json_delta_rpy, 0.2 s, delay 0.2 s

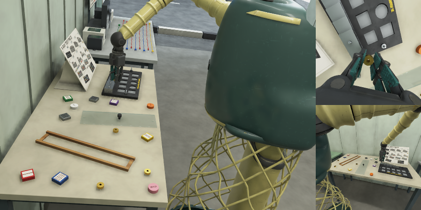R 703 -353 117, -1 0 -100, -88 48 1, 23. Base. Camera 232 1157 835, 12 -87 -48, -97 -20 13

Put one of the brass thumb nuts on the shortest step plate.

{"arm": {"position": {"x": 8.5, "y": 1.5, "z": -7.8}, "rotation": {"roll": -0.2, "pitch": 0.1, "yaw": 2.1}, "grip": 0.11}}
